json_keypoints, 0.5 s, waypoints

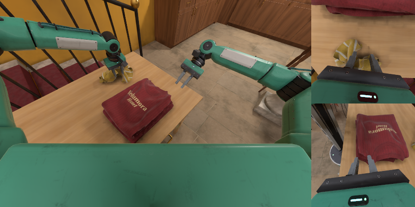R 521 -133 959, -50 59 -63, 66 73 16, 28. L 653 240 918, 11 12 -99, -60 80 3, 41. Base. Head 0 57. Camera 125 0 1382, 54 0 -84, 0 -100 0
{"right": {"points": [580.3, -203.7, 1035.3, 504.8, -150.3, 955.2, 536.3, -115.4, 963.0]}, "left": {"points": [640.0, 226.1, 1036.9, 634.4, 264.8, 919.4, 671.4, 216.1, 917.5]}, "base": [0.0, 0.0, 0.000], "head": [0.002, 1.001]}

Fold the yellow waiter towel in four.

{"right": {"points": [580.8, -203.8, 1034.9, 505.4, -150.2, 954.8, 536.8, -115.4, 962.6]}, "left": {"points": [660.9, 232.2, 954.1, 647.4, 259.1, 834.6, 688.1, 220.3, 834.4]}, "base": [-0.2, 0.0, 0.000], "head": [0.002, 0.999]}
